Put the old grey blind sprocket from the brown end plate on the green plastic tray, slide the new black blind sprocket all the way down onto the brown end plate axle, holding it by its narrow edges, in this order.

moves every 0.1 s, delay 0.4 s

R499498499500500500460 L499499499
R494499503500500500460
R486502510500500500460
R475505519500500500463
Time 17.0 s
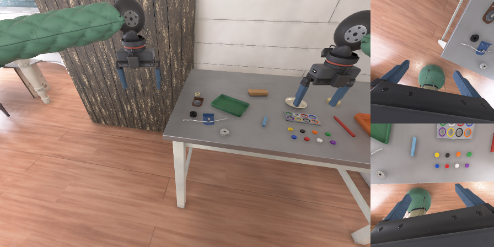C540 R604580363500600500600500500110e686542268 L458574384500600500600500500110e346536328

R465507526
R459509531
R457509533e474489552
R456509534e470490554 L499498498
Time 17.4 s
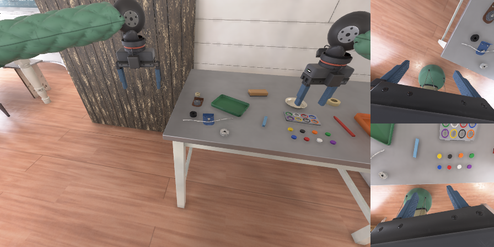C540 R599581367500600500600500500054e683541274 L458574384500600500600500500110e346536328

R456509534e468493553
R456510534e466496552
R457509534e464495549
R457510534
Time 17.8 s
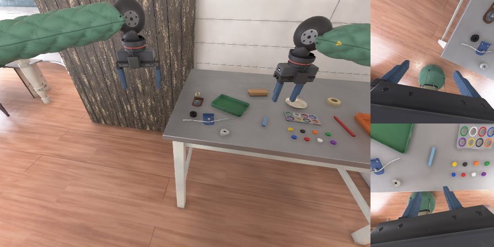C540 R582585381500600499600500500055e674537294 L458574384500600500600500500110e346536328

R457509533
R456509533
R456509534
R456510534e455503542
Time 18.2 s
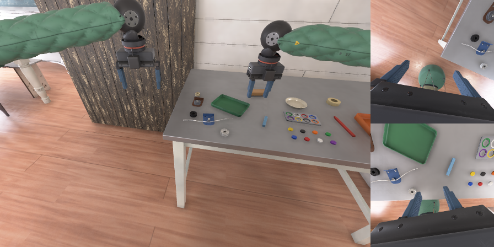C540 R565590395500600499600500500055e660534313 L458574384500600500600500500110e346536328

R457509534e454502539
R457510534
R458510534
R457512534
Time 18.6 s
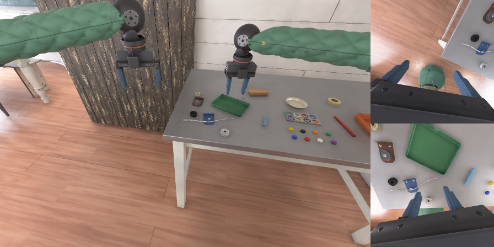C540 R547595409500600499600500500055e645535329 L458574383500600500600500500110e346535328

R459515532
R463521530
R469526526
R479527518e468517516
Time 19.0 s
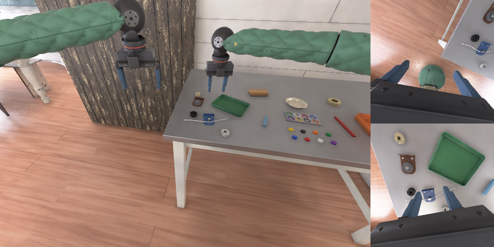C540 R529600424500600499600500500055e626536343 L458574383500600500600500500110e346535327

R489523510
R497514503
R500505499
R501499499
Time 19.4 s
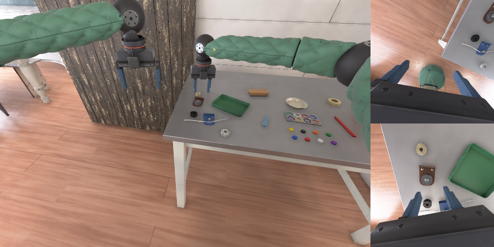C540 R516611435500600499600500500055e611542351 L458574383500600500600500500110e347535327

hold
hold
hold
hold
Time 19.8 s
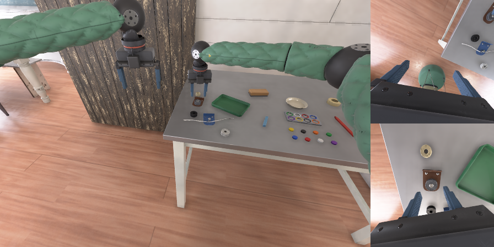C540 R515615436500600500600500500055e609543352 L458574383500600500600500500110e346535327

R503497498
hold
hold
hold
R498507501
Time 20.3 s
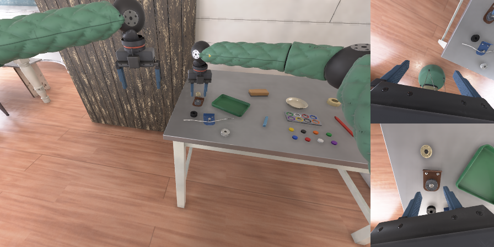C540 R515615436500600500600500500055e610543352 L458574383500600500600500500110e347535327

R497515503
R498522502
R501523501
R502519499
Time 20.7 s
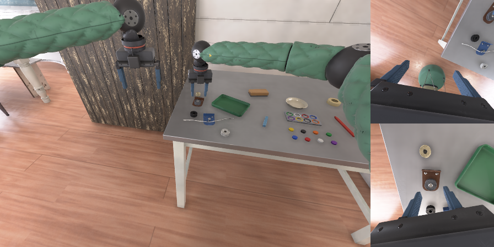C540 R515615436500600500600500500055e610544352 L458574383500600500600500500110e346535327

R501512499
R500505498
hold
R501499499
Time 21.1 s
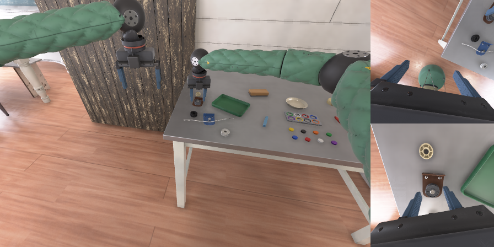C540 R514625437500600499600500500055e608549353 L458574383500600500600500500110e347535327

R501499500500500500460
R501499499500500500460
R501498499500500500460
R501498499501500500460
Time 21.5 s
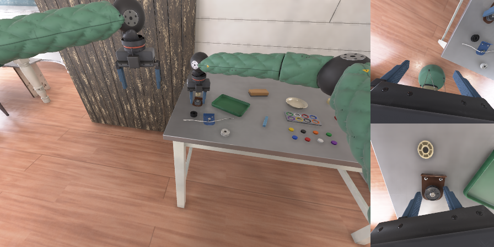C540 R514626437500600500600500500055e608550353 L458574383500600500600500500110e347535327

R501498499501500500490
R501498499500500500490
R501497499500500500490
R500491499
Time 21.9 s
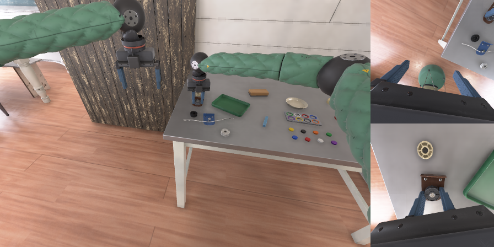C540 R514626437500600500600500500035e608550353 L458574383500600500600500500110e346535327

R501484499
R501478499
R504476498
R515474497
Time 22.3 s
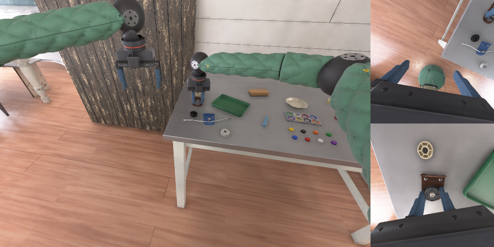C540 R514625437500600500600500500035e608549353 L458574383500600500600500500110e346535327

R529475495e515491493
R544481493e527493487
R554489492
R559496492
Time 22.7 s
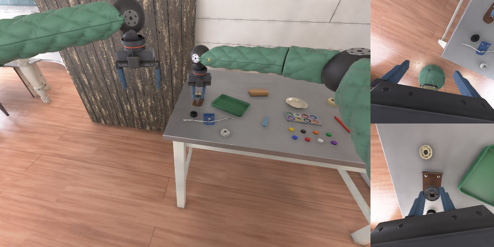C540 R517616436500600500600500500036e611545352 L458574383500600500600500500110e347535327

R558500492
R555507492
R548513493e524510485
R533517495e513510492
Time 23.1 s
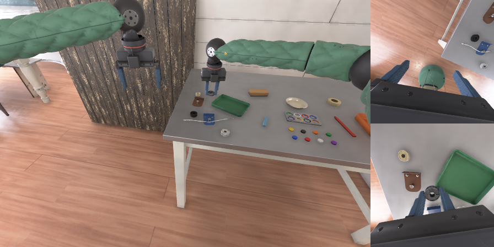C540 R536611434500600500600500500035e626542344 L458574383500600500600500500110e346535327

R516516497
R505511498
L499499499
hold
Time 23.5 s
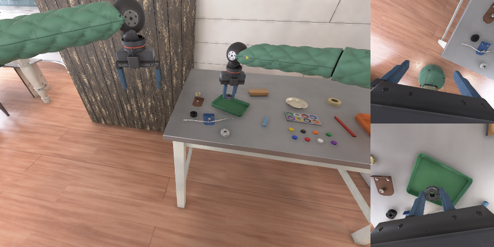C540 R556617431500600500600500500035e638544336 L458574383500600500600500500110e346536327

hold
R500498499
R499498499 L500498499
R498498499
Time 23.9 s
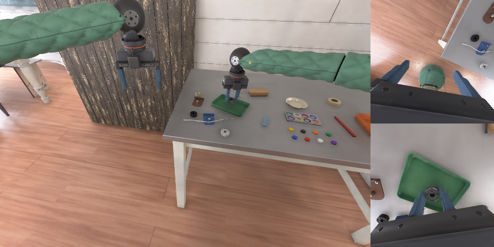C540 R557620431500600500600500500035e639546335 L458574383500600500600500500110e346536327

hold
hold
hold
R500507500
R500515500 L500499499
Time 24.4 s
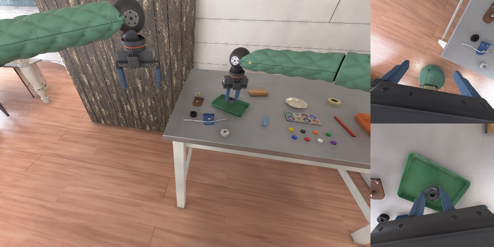C540 R557620431500600500600500500035e639546335 L458574383500600500600500500110e346535327

R500516499
R500512499500500500519
hold
R500500498
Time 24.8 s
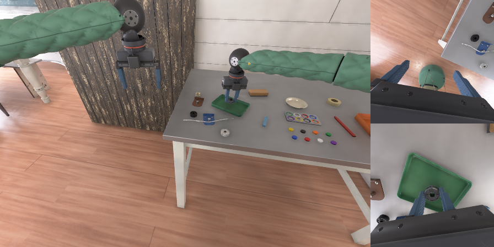C540 R557623431500600500600500500035e639547336 L458574383500600500600500500110e346536328

hold
R500499499
hold
hold
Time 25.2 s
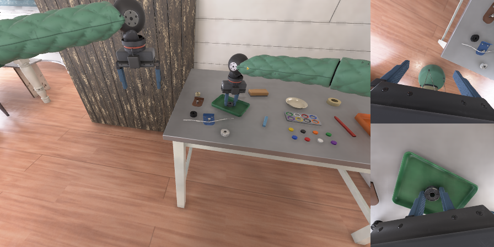C540 R557626431500600500600500500035e639549336 L458574383500600500600500500110e346536327

hold
R500496499
R500487499
R498477498
R490467495503500500500
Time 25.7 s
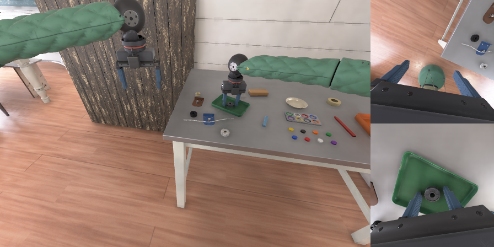C540 R557626431500600500600500500054e639549336 L458574383500600500600500500110e346536327

R478464491505500500500e493486504
R464471486507500500500e488485507
R453483482507500500500
R449493480507500500500
